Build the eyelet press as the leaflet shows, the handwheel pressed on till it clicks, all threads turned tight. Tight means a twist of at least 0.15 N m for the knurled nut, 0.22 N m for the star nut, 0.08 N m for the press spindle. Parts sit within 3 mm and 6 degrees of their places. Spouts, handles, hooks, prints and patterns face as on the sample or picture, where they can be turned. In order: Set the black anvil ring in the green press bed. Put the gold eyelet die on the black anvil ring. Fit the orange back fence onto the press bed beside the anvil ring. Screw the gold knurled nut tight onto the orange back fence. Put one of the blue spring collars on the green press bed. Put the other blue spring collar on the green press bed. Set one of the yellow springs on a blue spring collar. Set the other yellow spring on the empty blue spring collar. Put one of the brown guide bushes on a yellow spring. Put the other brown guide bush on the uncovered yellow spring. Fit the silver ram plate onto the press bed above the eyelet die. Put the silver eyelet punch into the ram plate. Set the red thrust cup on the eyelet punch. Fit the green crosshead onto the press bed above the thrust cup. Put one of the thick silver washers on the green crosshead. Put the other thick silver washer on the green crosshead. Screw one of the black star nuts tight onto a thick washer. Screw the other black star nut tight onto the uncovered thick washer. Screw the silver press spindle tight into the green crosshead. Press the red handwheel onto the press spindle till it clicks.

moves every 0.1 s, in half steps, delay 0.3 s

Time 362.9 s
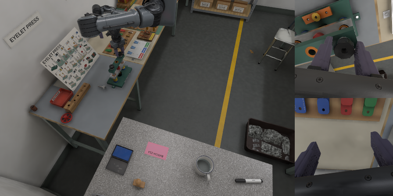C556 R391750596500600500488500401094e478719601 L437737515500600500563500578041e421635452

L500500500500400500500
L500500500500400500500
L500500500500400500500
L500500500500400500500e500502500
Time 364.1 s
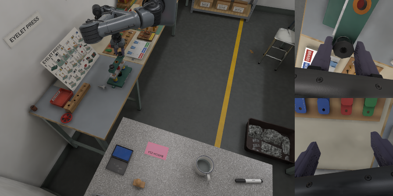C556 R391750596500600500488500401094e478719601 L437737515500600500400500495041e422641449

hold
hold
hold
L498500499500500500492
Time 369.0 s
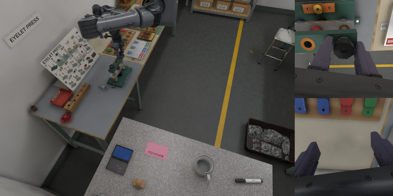C556 R391750596500600500488500401094e478719601 L437737515500600500539500592041e421636451

L502500501500400500500
L500500500500400500500
L500500500500400500500e501504498
L500500500500400500500
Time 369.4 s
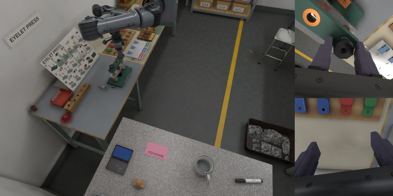C556 R391750596500600500488500401094e478719601 L437737515500600500463500593041e421638450

L500502500500400500500
Re500502500 L500502500500400500500e501508496
L500500500500406500484
L500498500500430500500
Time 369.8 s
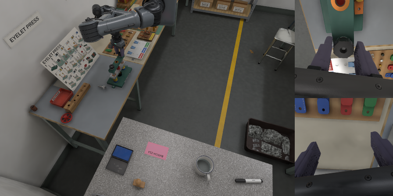C556 R391750596500600500488500401094e478719602 L437737515500600500409500541041e421640450

L500500500500460500500
L500500500500482500500
hold
hold
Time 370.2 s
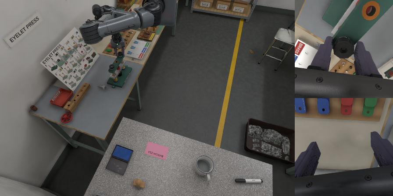C556 R391750596500600500488500401094e478719601 L437737515500600500402500482041e422642449

hold
L498500499500500500492
hold
hold
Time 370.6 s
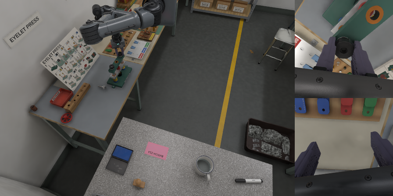C556 R391750596500600500488500401094e478719601 L437737515500600500403500477031e422642449

L500500500500544500500e499492504
L500500500500586500504
L498500499500600500500
L498500499500600500500e499490502
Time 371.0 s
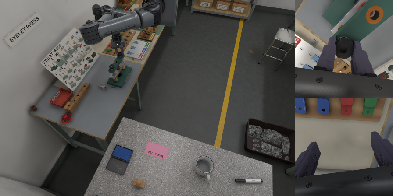C556 R391750596500600500488500401094e478719601 L437737515500600500400500490030e422641449

L498500499500600500500
L498500499500600500500
L498500499500600500500e499490508
L498500499500602500500
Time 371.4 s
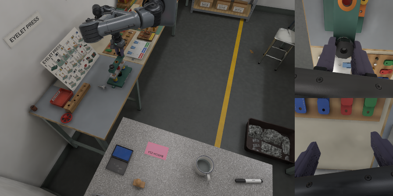C556 R391750596500600500488500401094e478719601 L437737515500600500421500562030e421639450

L497500501500602500500
L497500501500600500500
L497500501500600500500e498486506
L497500501500600500500
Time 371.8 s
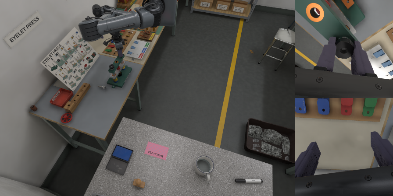C556 R391750596500600500488500401094e478720601 L437737515500600500487500599030e421638450

L497500501500600500500
L497500501500600500500
L497500501500600500500e499490504
L497500501500600500500
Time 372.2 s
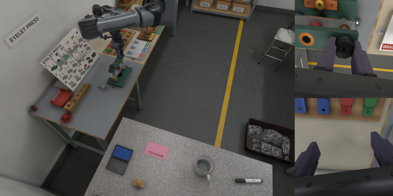C556 R391750596500600500488500401094e478719601 L437738515500600500559500580030e421636451

L497500501500602500500e498488510
L497500501500602500500
L497500501500600500500
L499500502500600500500e498486506
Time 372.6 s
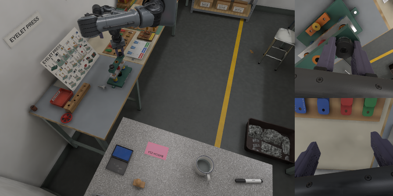C556 R391750596500600500488500401094e478719601 L437738515500600500599500516030e420633453

L499500502500600500500
L499500502500600500500
L499500502500600500500
L499500502500596500511e499488504
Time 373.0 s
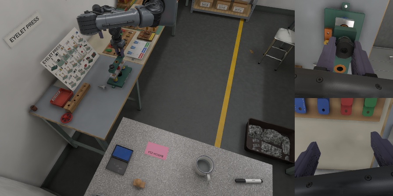C556 R391750596500600500488500401094e478719601 L437738515500600500582500443030e420631454

L499500502500570500500
L499500502500534500500
L499500502500476500500
L500500500500424500500
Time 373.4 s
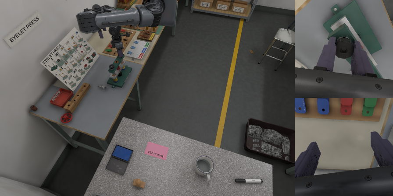C556 R391750596500600500488500401094e478719601 L437738515500600500529500404030e420629455

L501500498500402500500e501508496
L501500498500400500500
L500500500500400500500
L500500500500400500500e501508492
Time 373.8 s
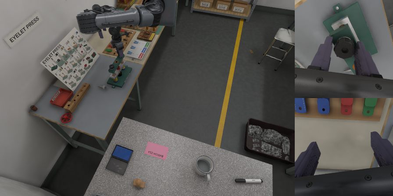C556 R391750596500600500488500401094e478719601 L437738515500600500567500426041e420631454

L500500500500400500500
L500500500500400500500
L500500500500400500500e501506498
L500500500500400500500
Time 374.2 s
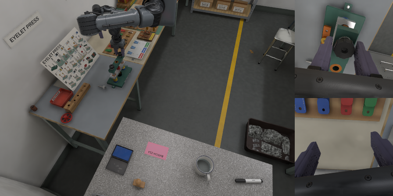C556 R391750596500600500488500401094e478719601 L437738515500600500600500493041e420633453

L500500500500400500500
L500500500500400500500
L500500500500400500500e501506498
L500500500500400500500
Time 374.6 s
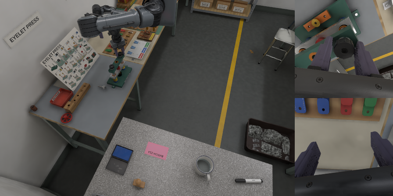C556 R391750596500600500488500401094e478719601 L437738515500600500577500564041e421635452

L500500500500400500500
L500502500500400500500
L500500500500400500500e500506504
L500500500498398499500
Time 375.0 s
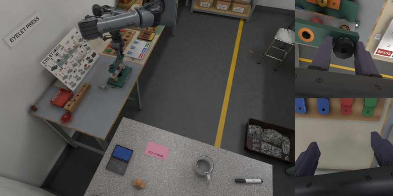C556 R391750596500600500488500401094e478719601 L437738515500600500510500599041e421637450

L500500500500398500500
L500500500500400500500
L500500500500400500500e500506500
L500500500500400500500
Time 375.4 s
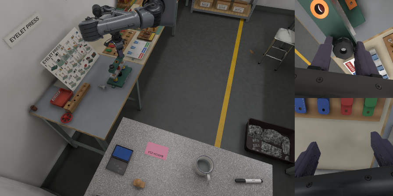C556 R391750596500600500488500401094e478720601 L437738515500600500438500578041e421639450

L500500500500400500500
Re500504500 L500500500500404500484e501506498
L500500500500430500500
L500500500500468500500
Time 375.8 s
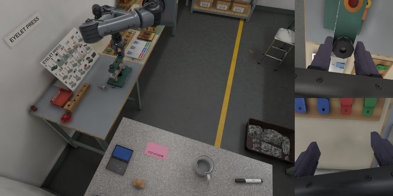C556 R391750596500600500488500401094e478719601 L437738515500600500401500513041e422641449

L500500500500528500500
L500500500500580500500
L500500500500600500500e498490506
L498500499500604500500
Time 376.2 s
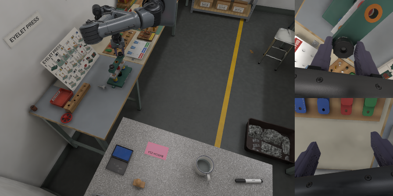C556 R391750596500600500488500401094e478719601 L437738515500600500400500492033e422641449

L498500499500604500500
L498500499500604500500e498486506
L498500499500604500490
L498500499500598500500
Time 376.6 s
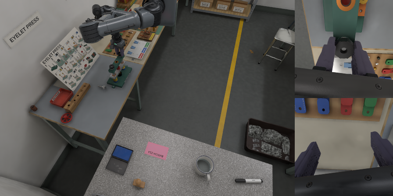C556 R391750596500600500488500401094e478719601 L437738515500600500424500564032e421640450

L497500501500572500500
L497500501500542500500
L497500501500518500500
hold
